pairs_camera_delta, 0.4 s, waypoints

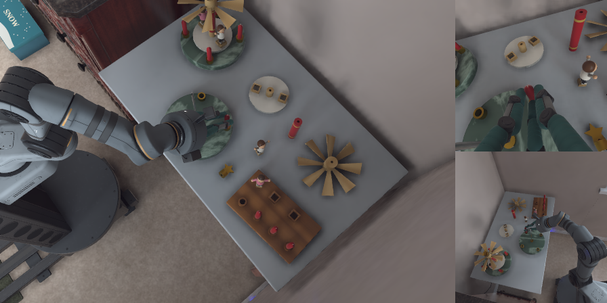R -10 -82 1036, 56 -22 80, 81 34 -47, 16. Camera 1051, 0 -31 -95

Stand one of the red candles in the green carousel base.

position x=+0 y=+3 z=+9 grip=-6
